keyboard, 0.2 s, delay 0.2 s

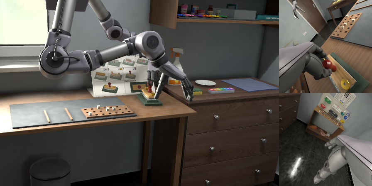R 140 341 1108, 0 100 0, 99 0 15, 96, tips 15 -12 123, 26 105 124, 5 106 125, -16 106 122, -40 102 103. L 92 496 1865, 1 100 0, 0 0 100, 30, tips 16 -25 124, 23 -70 125, 5 -70 125, -12 -43 55, -28 -40 51. Base. Camera 1413, 2 29 96, 100 -6 0

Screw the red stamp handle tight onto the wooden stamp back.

L> e2 x15 thumb -2 0 0 index 0 1 -1
